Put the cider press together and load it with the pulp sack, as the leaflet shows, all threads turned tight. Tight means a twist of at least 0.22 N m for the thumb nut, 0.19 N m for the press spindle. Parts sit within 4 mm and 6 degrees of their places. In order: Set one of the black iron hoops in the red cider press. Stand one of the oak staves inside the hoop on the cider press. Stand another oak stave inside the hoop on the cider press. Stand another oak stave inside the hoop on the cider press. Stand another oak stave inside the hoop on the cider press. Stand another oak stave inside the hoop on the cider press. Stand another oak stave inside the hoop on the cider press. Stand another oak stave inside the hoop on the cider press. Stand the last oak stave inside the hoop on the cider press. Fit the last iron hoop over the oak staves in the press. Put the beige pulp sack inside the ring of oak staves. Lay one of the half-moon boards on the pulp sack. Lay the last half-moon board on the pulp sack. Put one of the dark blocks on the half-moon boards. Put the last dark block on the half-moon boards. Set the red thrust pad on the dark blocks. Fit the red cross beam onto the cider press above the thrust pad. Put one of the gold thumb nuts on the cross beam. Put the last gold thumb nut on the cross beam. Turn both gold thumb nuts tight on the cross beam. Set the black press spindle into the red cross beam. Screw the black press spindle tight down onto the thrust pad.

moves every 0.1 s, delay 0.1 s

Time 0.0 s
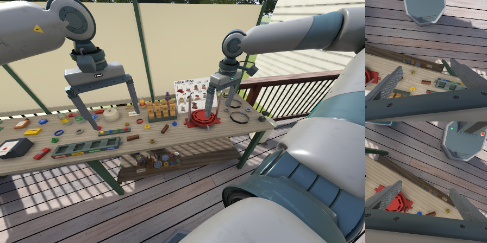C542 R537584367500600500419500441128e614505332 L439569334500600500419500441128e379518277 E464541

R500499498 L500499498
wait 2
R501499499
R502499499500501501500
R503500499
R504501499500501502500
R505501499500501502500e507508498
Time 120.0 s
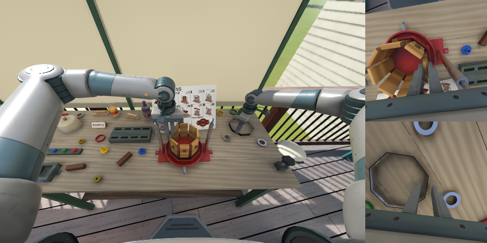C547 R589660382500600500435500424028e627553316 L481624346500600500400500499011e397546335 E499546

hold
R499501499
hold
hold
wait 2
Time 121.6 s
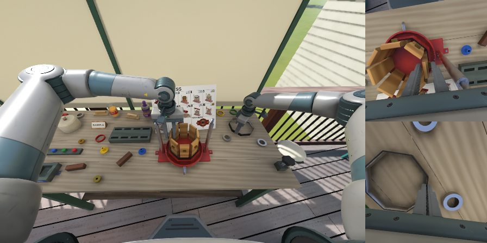C547 R588663382500600500435500424003e627555316 L481624346500600500400500499026e397546335 E499546

R500498499
hold
L499493499
L499484499e500487499
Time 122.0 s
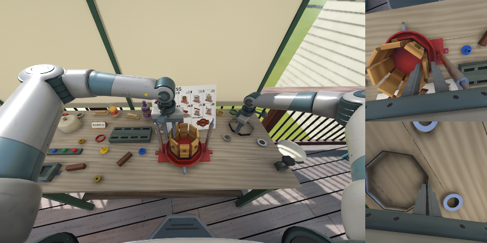C547 R588662382500600500435500424003e627555316 L481624346500600500400500499026e397546335 E499546

R499493499e497495503 L499467499
R499483499 L499447499
R499464499 L499430498
R499443499 L499420498
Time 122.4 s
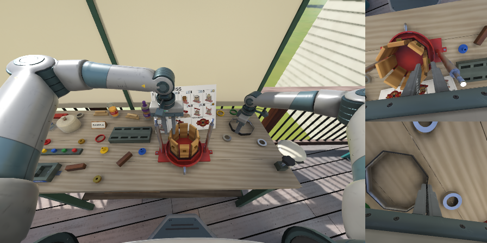C547 R588660382499600499435499424003e627554316 L481613346500600500400500499026e397540334 E499546

R499425499e508464491 L497417497500499500500
R499415499e508461489 L493417497500498500500
R499412499e505459490 L478433495500495500500
R499411499e503460490 L456461492500489500500
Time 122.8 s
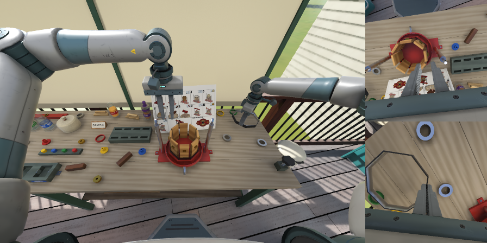C547 R588638382499600500435500424003e630544313 L480587346500600501400500497026e396525331 E499546

R493414495500497499500e501463491 L435490489499483500503
R481419487500490499500e499465492 L423511487499480500500
R465431477501481499500e496469495 L419520486499479500503
R450445467500472499500e493474499 L419524486500479500500
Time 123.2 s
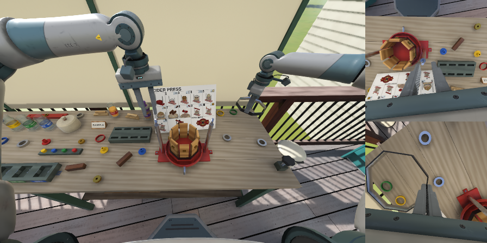C547 R585611380500600500439500421003e631532309 L460583343500600500402501480030e381521323 E499546

R440457460500466500500e488477504 L420524486500478501500
R435464456500463500500e484479508 L420524486500478501500
R432467455500462500500e481480511 L420524486500478501503
R432468454500462500500e476479514 L420524486500479500500
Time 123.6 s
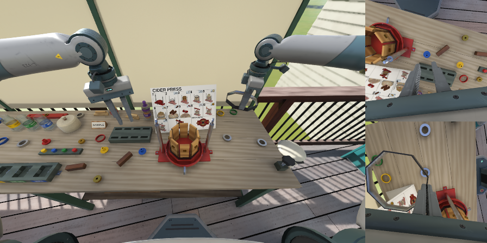C547 R570598370500600500466500406003e629523309 L438590340500600500408501460030e359529307 E499546

R431468454500462500500e472477516 L420524486500479500500
R431468454500462500500e468476517 L420524486500479501500
R431468454500462500500e463476519 L420524486500479501503
R432468454500462500500e459476520 L420524487500479501500
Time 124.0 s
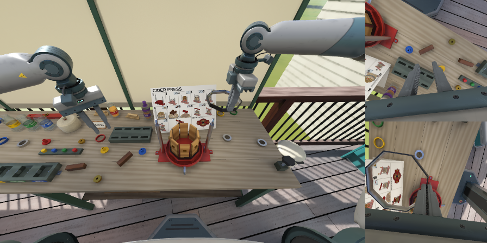C547 R548588356500600500508500400003e622516313 L413598336501600500421501439033e343537287 E499546

R432468454500462501500e455476520 L420524487500479501500
R432467454500461501500e450475519 L421524486500479501500
R438483458500465501500e452484520 L421524486500478501500
R448510465500471501500e457499523 L421524486500478501500
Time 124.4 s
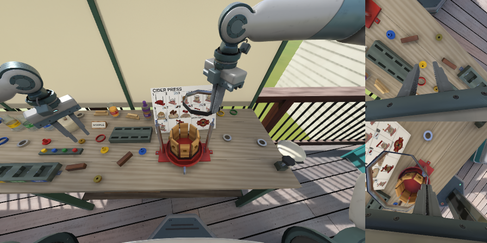C547 R524577340501600500554500416003e608507319 L384607332501600500439501421036e333545266 E499546

R464541475500480501500e468518525 L421524486500478501504
R481565486e480534525 L422523487500479501500
R493575494500495501500e489542523 L423523487500479501505
R499574497e493543520 L422523487500479501500
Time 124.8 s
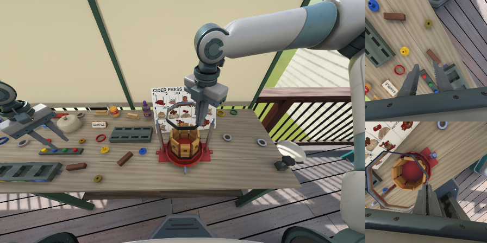C547 R513590333501600500571499429003e597509327 L358615328501600500460500408036e330550250 E499546

R500562498e495537516 L422523486500479501507
R500545498e496528511 L421523486501479501500
R500527498e499517506 L425522487501480501500
R501513499 L432520488501481501500
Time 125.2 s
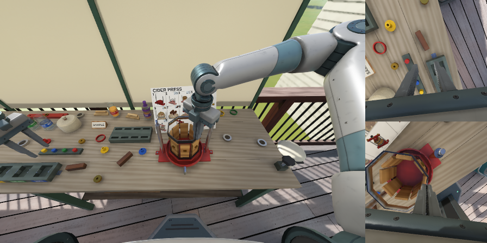C547 R512609333501600500571499430003e595522333 L333623324501600500483500401043e329552240 E499546

L445515491500485501500
L460510494500489501500
L476506496500493501500
L489502498
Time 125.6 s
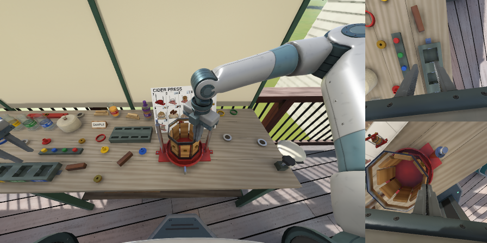C547 R512611333501600500571500430003e595524333 L316628322501600500498500400043e329553238 E499546

hold
hold
hold
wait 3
R502499499 L503498500
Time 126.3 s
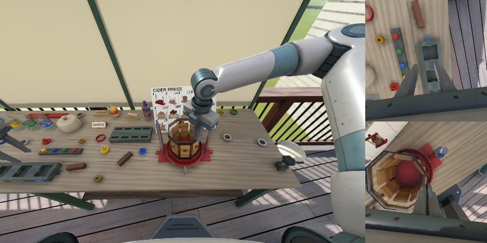C547 R512611333501600500571500430003e595524333 L313629321500600500502500400043e329553238 E499546

hold
L503498499
R502499499
hold
hold
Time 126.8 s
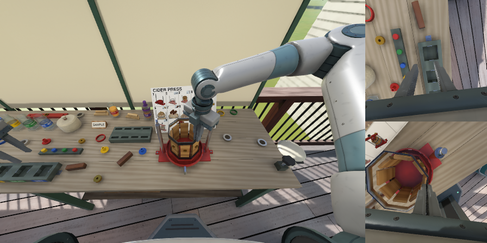C547 R513612333501600500571500430003e595524333 L313629321500600500502500400043e329553238 E499546

hold
R501502499502500503500
R501506499503500504500
R501510498
R501511498
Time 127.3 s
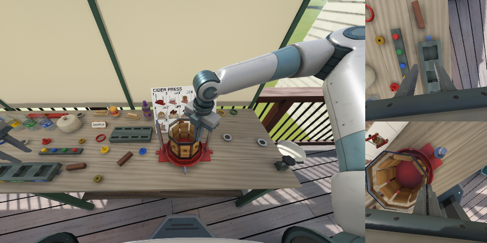C547 R513613333498600502571502430003e596525333 L314629321500600500502500400043e329553238 E499546

R500511499
R500510499
hold
R501503499
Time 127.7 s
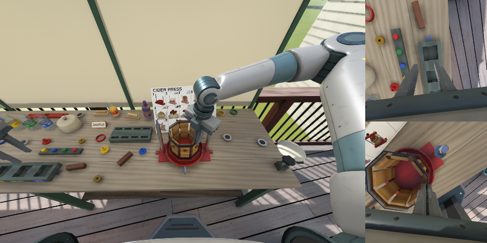C547 R513617333498600502571503430003e597527333 L313629321500600500502500400043e329553238 E499546

R501500499501500501500
hold
hold
hold
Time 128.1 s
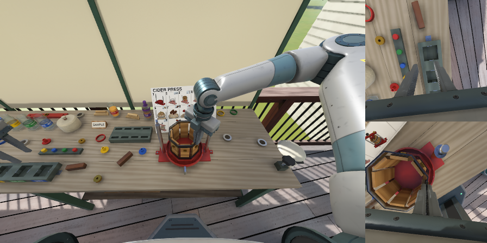C547 R512618333497600502571504430003e597528334 L314629321500600500502500400043e329553238 E499546

R501499499500500500511
hold
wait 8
R501494499
R502486499500499500500
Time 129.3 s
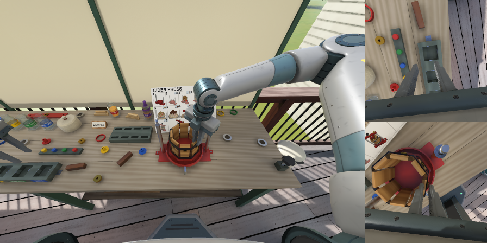C547 R513617333497600502571504430014e597528334 L313629321500600500502500400043e329553238 E499546

R513476498500494500505
R530467496500486500500
R548463494500477499506e549484471
R562463492500471499500e560486461 L502498499
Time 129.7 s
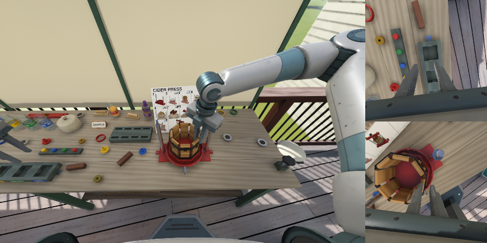C547 R516612332497600502575503434019e601525331 L314629321500600500502500400043e329553237 E499546

R569464492500467499505e565490454
R572465491500466498500
R572465491500465498506
R572465491500465498500
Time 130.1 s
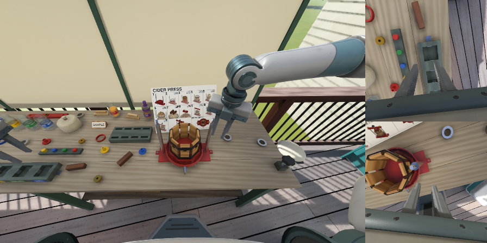C547 R536600331497600502593503463030e621522317 L313629321500600500502500400043e329553238 E499546

R573465491500464498505
R574465491500464498500e551510440
R574465491500465498505e544511441
R572465491499466498500e538512444
